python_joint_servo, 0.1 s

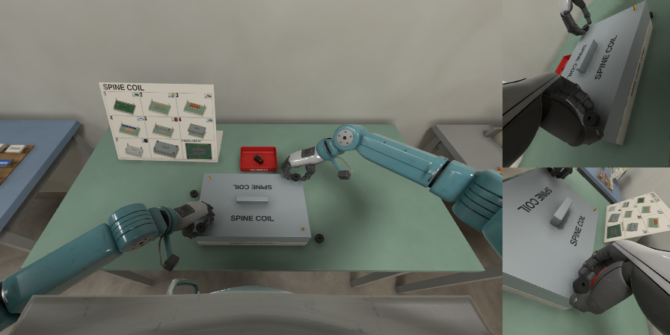R joints 56 37 -74 77 91 -50 -50, 483 -152 104, 0 -1 -100, 25 97 -1, 34, tips 15 22 124, 24 71 125, 6 71 125. L joints 5 45 -43 130 22 -61 22, 308 144 105, -1 0 -100, -80 60 1, 34, tips 15 -22 124, 24 -71 126, 7 -72 126. Torso joints 460. Base. Head 0 53. Camera 101 0 668, 60 0 -80, 0 -100 0
right.servo_j([0.972, 0.653, -1.287, 1.346, 1.586, -0.869, -0.864])
right.gripper.move(0.034)
right.move_thumb(0.015, 0.022, 0.124)
right.move_index(0.024, 0.071, 0.125)
right.move_middle(0.006, 0.071, 0.125)
left.servo_j([0.093, 0.793, -0.757, 2.262, 0.376, -1.071, 0.377])
left.gripper.move(0.034)
left.move_thumb(0.015, -0.022, 0.124)
left.move_index(0.024, -0.071, 0.126)
left.move_middle(0.007, -0.072, 0.126)
torso.move(0.460)
base.move(0.000, 0.000, 0.000)
head.move(0.001, 0.931)

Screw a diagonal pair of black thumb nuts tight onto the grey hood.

right.servo_j([1.034, 0.488, -1.254, 1.026, 1.783, -1.200, -1.460])
right.move_thumb(0.015, 0.023, 0.124)
right.move_index(0.024, 0.072, 0.125)
right.move_middle(0.007, 0.071, 0.126)
left.servo_j([-0.056, 0.581, -0.694, 2.306, -0.036, -1.324, 0.714])
left.move_middle(0.007, -0.072, 0.125)
